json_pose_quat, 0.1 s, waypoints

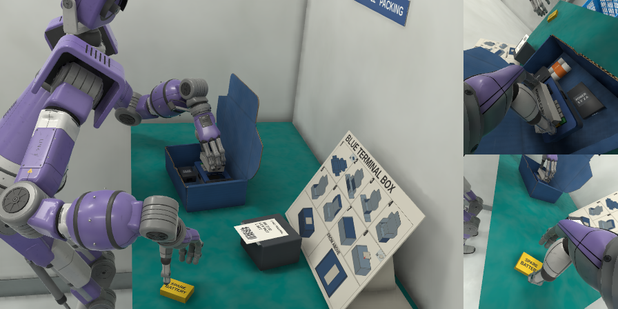R 268 -472 890, -1 0 -100, 56 83 0, 68, tips 15 5 124, 21 88 126, 4 88 125, -13 88 122. L 423 35 896, 21 0 -98, -13 99 -2, 92, tips 15 5 125, 21 -103 125, 4 -101 126, -13 -98 122. Base. Camera 159 -1407 1646, 20 87 -45, 98 -19 6
{"right": {"position": [0.268, -0.472, 0.890], "rotation": [0.003, -0.291, -0.957, 0.002], "gripper": 0.068, "thumb": [0.015, 0.005, 0.124], "index": [0.021, 0.088, 0.126], "middle": [0.004, 0.088, 0.125], "ring": [-0.013, 0.088, 0.122]}, "left": {"position": [0.423, 0.035, 0.896], "rotation": [0.108, -0.068, 0.992, -0.005], "gripper": 0.092, "thumb": [0.015, 0.005, 0.125], "index": [0.021, -0.103, 0.125], "middle": [0.004, -0.101, 0.126], "ring": [-0.013, -0.098, 0.122]}, "base": [0.000, 0.000, 0.000]}

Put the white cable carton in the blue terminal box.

{"right": {"position": [0.265, -0.473, 0.851], "rotation": [0.001, -0.290, -0.957, 0.002], "index": [0.021, 0.089, 0.126], "ring": [-0.013, 0.089, 0.122]}, "left": {"position": [0.421, 0.035, 0.884], "gripper": 0.077, "thumb": [0.015, -0.007, 0.127], "index": [0.021, -0.096, 0.127], "middle": [0.004, -0.098, 0.125]}}
